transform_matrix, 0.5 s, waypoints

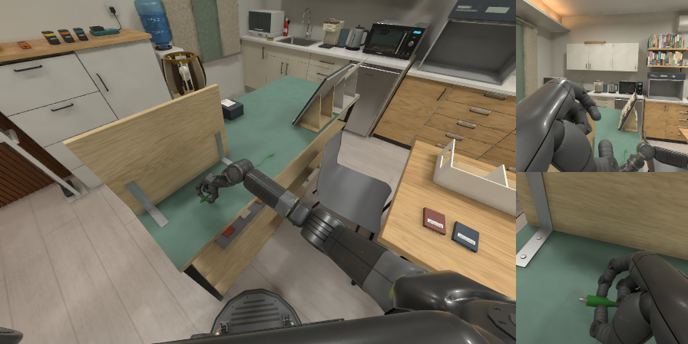R 471 166 32, -32 38 -87, 77 64 0, 1, tips 17 34 106, 23 55 108, 7 45 63, -10 42 56, -22 42 51. L 230 399 451, 24 -84 -48, -77 14 -62, 15, tips 17 -26 106, 17 -68 108, 6 -43 74, -10 -40 66, -22 -39 59. Base. Head -6 47. Camera 71 -4 605, 68 -7 -73, -10 -100 0
right matrix: -0.552 0.769 -0.322 0.471 0.667 0.639 0.383 0.166 0.500 -0.003 -0.866 0.032; gripper: 0.001; thumb: 0.017 0.034 0.106; index: 0.023 0.055 0.108; middle: 0.007 0.045 0.063; ring: -0.010 0.042 0.056; little: -0.022 0.042 0.051
left matrix: -0.587 -0.775 0.236 0.230 -0.520 0.137 -0.843 0.399 0.621 -0.617 -0.483 0.451; gripper: 0.015; thumb: 0.017 -0.026 0.106; index: 0.017 -0.068 0.108; middle: 0.006 -0.043 0.074; ring: -0.010 -0.040 0.066; little: -0.022 -0.039 0.059
base: 0.000 0.000 0.000
head: -0.098 0.820

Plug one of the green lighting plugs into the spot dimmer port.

right matrix: -0.594 0.727 -0.346 0.400 0.629 0.687 0.364 0.264 0.502 -0.001 -0.865 0.010; gripper: 0.000; thumb: 0.021 0.054 0.093; index: 0.023 0.037 0.095; ring: -0.011 0.042 0.056; little: -0.021 0.041 0.052
left matrix: -0.587 -0.774 0.236 0.230 -0.521 0.138 -0.842 0.398 0.620 -0.618 -0.484 0.451; thumb: 0.017 -0.025 0.107; middle: 0.007 -0.043 0.074; little: -0.021 -0.040 0.059
